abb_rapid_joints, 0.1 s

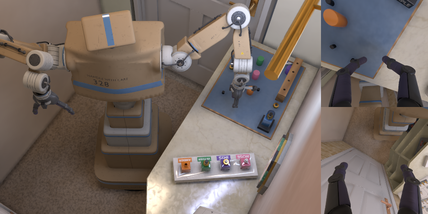R joints 158 28 -112 111 -84 59 75, 281 -225 1210, 0 0 -100, 0 100 0, 126, tips 0 -74 146, 0 74 147. L joints 30 135 -78 133 -37 6 -86, 66 548 929, 1 0 -100, 100 -3 1, 37, tips 0 27 146, 0 -26 146. Torso joints 507. Base. Camera 986 245 2571, -47 -3 -88, -2 100 -2
T_ROB_R: MoveAbsJ [158.2,27.6,-111.6,111.1,-83.9,58.6,74.7], vmax, fine, tool0;
T_ROB_R: g_MoveTo 126.1;
T_ROB_R: Set_thumb [0.0,-74.4,146.1];
T_ROB_R: Set_index [0.0,73.7,146.7];
T_ROB_L: MoveAbsJ [30.4,134.8,-78.5,132.7,-36.9,6.1,-86.0], vmax, fine, tool0;
T_ROB_L: g_MoveTo 36.5;
T_ROB_L: Set_thumb [0.0,26.9,145.8];
T_ROB_L: Set_index [0.0,-26.2,146.3];
Set_torso [507.3];
Set_base [0.0,0.0,0.0];

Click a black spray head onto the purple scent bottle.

T_ROB_R: MoveAbsJ [158.2,27.6,-111.6,111.1,-83.9,58.5,74.8], vmax, fine, tool0;
T_ROB_R: Set_index [0.0,73.6,146.8];
T_ROB_L: MoveAbsJ [36.1,139.7,-94.5,130.2,-31.9,6.1,-78.7], vmax, fine, tool0;
T_ROB_L: g_MoveTo 36.4;
T_ROB_L: Set_thumb [0.0,26.7,145.9];
T_ROB_L: Set_index [0.0,-26.6,146.4];
